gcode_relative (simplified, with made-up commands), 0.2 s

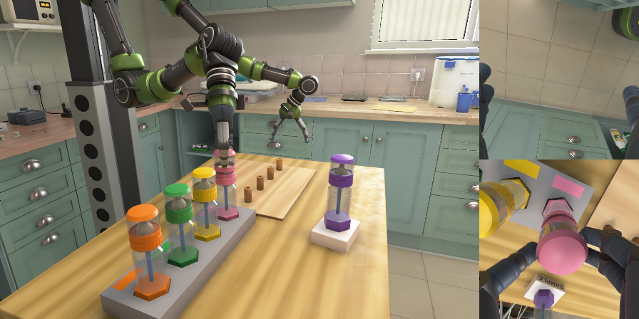R 539 -467 1042, -1 4 -100, -31 95 4, 38, tips 0 -27 144, 12 29 146, -12 28 146. L 601 220 896, 0 0 -100, -100 0 0, 126, tips 0 75 145, 12 -74 147, -12 -74 147. Base. Camera 748 -1087 1262, -26 91 -33, 96 26 -2

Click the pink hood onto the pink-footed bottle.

T1 G91 G1 X-0.1 Y-0.2 Z-6.3 A0.0 B0.0 C0.0 S23.2
